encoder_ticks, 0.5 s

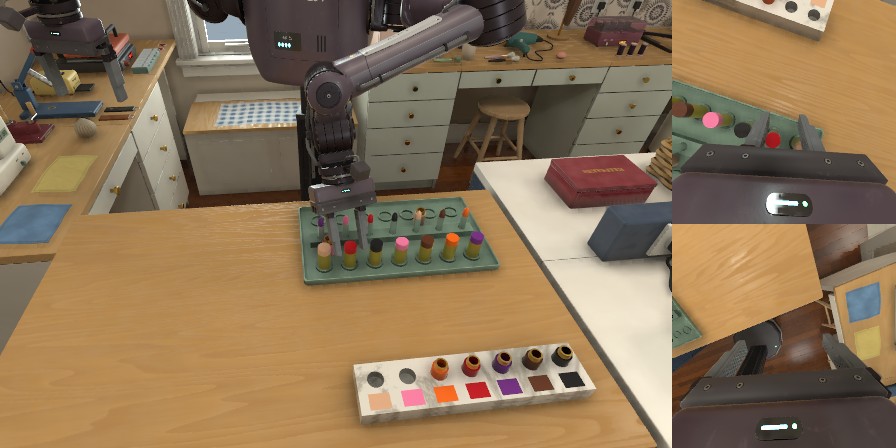R joints -16 140 24 107 -73 45 132, 445 -322 1184, 0 0 -100, 0 -100 0, 110. L joints 105 30 -117 105 -75 -20 16, 537 179 972, 42 24 -88, 52 -86 1, 41. Torso joints 771. Base. Camera 1072 242 1500, -74 -13 -66, -18 98 1
1864,3641,2325,3260,1221,2559,3551,110,3248,2389,711,3248,1196,1816,2228,41,771,0,0,2048

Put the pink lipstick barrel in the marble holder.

1864,3643,2326,3259,1220,2560,3552,110,3323,2223,627,3324,1213,1896,2489,41,770,0,0,2048
